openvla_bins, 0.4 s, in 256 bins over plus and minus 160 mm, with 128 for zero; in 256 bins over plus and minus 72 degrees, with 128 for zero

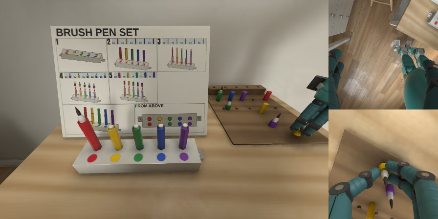R 382 49 331, 0 80 60, -84 33 -44, 9, tips 0 -14 145, 12 11 146, -12 13 146. L -410 -86 -121, 0 80 60, 91 -25 33, 126, tips 0 75 145, 12 -74 147, -12 -74 147. Base. Head -24 37. Camera 277, 0 -80 -60

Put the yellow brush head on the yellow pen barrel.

92 90 103 128 107 113 0 128 128 128 128 128 128 128 128 128 128 128 128 128 128 128 255 128 128 128 128 128 128 128 128 128 128 128 128 128 128
